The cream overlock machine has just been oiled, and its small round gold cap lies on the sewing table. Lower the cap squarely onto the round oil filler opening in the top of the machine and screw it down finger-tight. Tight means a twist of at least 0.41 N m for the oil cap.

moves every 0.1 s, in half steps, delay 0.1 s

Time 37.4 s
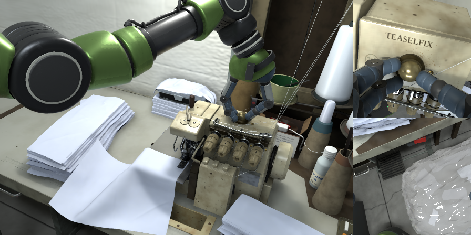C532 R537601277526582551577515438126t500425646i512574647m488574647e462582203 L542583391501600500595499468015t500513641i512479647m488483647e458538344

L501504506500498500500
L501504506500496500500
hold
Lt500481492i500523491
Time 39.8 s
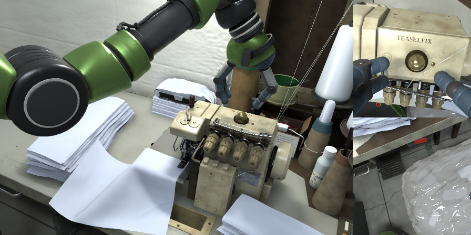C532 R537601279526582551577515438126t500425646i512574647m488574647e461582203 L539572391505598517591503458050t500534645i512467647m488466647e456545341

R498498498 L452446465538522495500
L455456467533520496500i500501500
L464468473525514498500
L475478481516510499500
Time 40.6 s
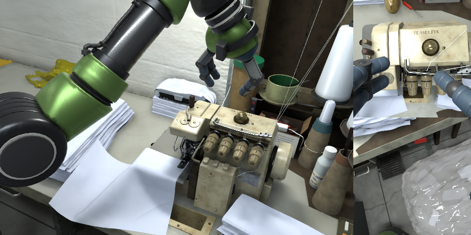C532 R537601278526582551577515438126t500425646i512574647m488574647e461582203 L529561385513590541583512446050t500534646i512467647m488466647e450559331

hold
hold
hold
hold
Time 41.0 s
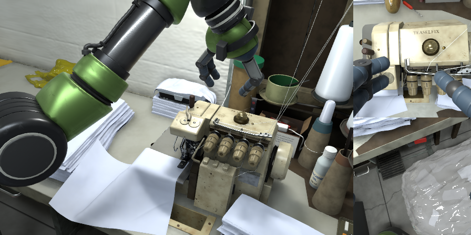C532 R537601278526582551577515438126t500425646i512574647m488574647e461582203 L529561385512591541583513446050t500534646i512467647m488466647e450559331

hold
hold
hold
hold
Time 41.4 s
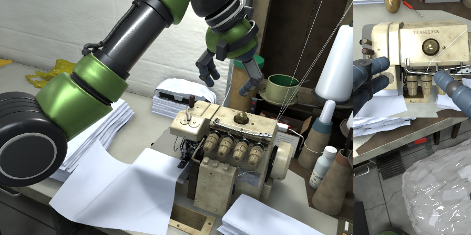C532 R537601278526582551577515438126t500425646i512574647m488574647e461582203 L529561385512591541583513446050t500534646i512467647m488466647e450559331

done
